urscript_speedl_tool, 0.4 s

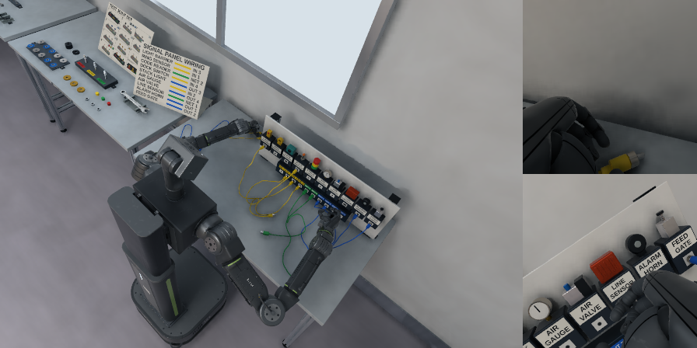R 425 1180 737, -22 26 94, 97 0 23, 14, tips 14 21 91, 14 59 92, 5 36 63, -8 34 55, -18 32 50. L 161 1375 1335, 59 81 4, 2 4 -100, 14, tips 14 -21 90, 14 -58 91, 5 -37 62, -9 -33 56, -18 -33 50. Base. Camera 1390, 10 79 60, 99 -13 0

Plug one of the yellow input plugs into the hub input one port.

speedl(in_tool([0.000, 0.000, 0.000, 0.00, 0.00, 0.00]), a=5) # right
rq_move(210) # right
set_thumb([0.000, 0.000, 0.000]) # right
set_index([0.000, 0.000, 0.000]) # right
set_middle([0.000, 0.000, 0.000]) # right
set_ring([0.000, 0.000, 0.000]) # right
set_little([0.000, 0.000, 0.000]) # right
speedl(in_tool([-0.012, 0.000, 0.035, -0.02, 0.00, 0.01]), a=5) # left
rq_move(211) # left
set_thumb([0.000, 0.000, 0.000]) # left
set_index([0.000, 0.000, 0.000]) # left
set_middle([0.000, 0.000, 0.000]) # left
set_ring([0.000, 0.000, 0.000]) # left
set_little([0.000, 0.000, 0.000]) # left
set_base([0.000, 0.000, 0.000])
